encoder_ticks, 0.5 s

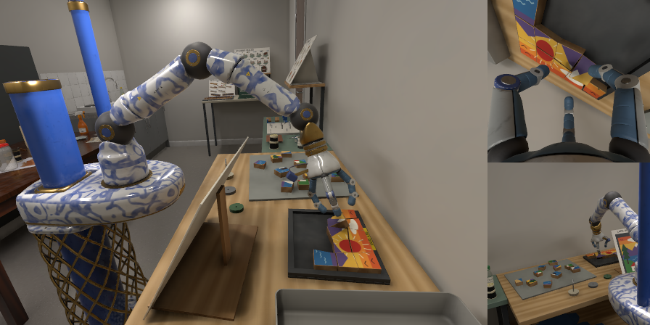R joints -1 52 -12 74 -15 35 -73, 704 -147 87, 30 -33 -89, 24 93 -27, 68, tips 0 -42 147, 36 21 147, -36 21 146. Torso joints 590. Base. Camera 525 -754 448, -9 93 -35, 100 7 -6
2041,2643,1912,2889,1883,2447,1216,68,0,-42,147,36,21,147,-36,21,146,590,0,0,2048

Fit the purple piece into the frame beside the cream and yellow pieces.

2027,2581,1885,3036,1857,2247,1234,68,0,-42,147,36,21,147,-36,21,147,590,0,0,2048
